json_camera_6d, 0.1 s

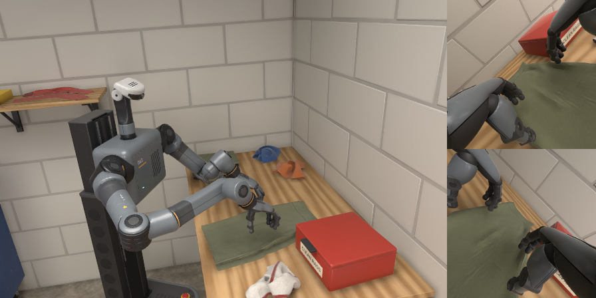R 140 288 1300, 6 93 37, 88 -22 41, 64, tips 16 6 124, 27 87 125, 6 87 124, -16 87 121. L 109 226 1463, 6 93 36, -100 5 4, 64, tips 16 -7 124, 27 -87 125, 6 -87 125, -16 -87 121. Base. Camera 844, -6 -93 -37
{"right": {"position": [0.140, 0.288, 1.300], "rotation": [-0.465, -0.302, 0.832, 0.883, -0.224, 0.412], "gripper": 0.064, "thumb": [0.016, 0.006, 0.124], "index": [0.027, 0.087, 0.125], "middle": [0.006, 0.087, 0.124], "ring": [-0.016, 0.087, 0.121]}, "left": {"position": [0.109, 0.226, 1.463], "rotation": [-0.019, 0.357, -0.934, -0.998, 0.053, 0.041], "gripper": 0.064, "thumb": [0.016, -0.007, 0.124], "index": [0.027, -0.087, 0.125], "middle": [0.006, -0.087, 0.125], "ring": [-0.016, -0.087, 0.121]}, "base": [0.000, 0.000, 0.000]}

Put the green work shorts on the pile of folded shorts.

{"right": {"position": [0.146, 0.285, 1.307], "rotation": [-0.394, -0.315, 0.864, 0.916, -0.207, 0.343], "gripper": 0.064, "thumb": [0.016, 0.006, 0.124], "index": [0.027, 0.087, 0.125], "middle": [0.006, 0.087, 0.124], "ring": [-0.017, 0.087, 0.121]}, "left": {"position": [0.105, 0.224, 1.469], "rotation": [0.043, 0.361, -0.931, -0.997, 0.077, -0.016], "gripper": 0.064, "thumb": [0.016, -0.006, 0.124], "index": [0.027, -0.087, 0.125], "middle": [0.006, -0.087, 0.125], "ring": [-0.017, -0.087, 0.121]}, "base": [0.000, 0.000, 0.000]}
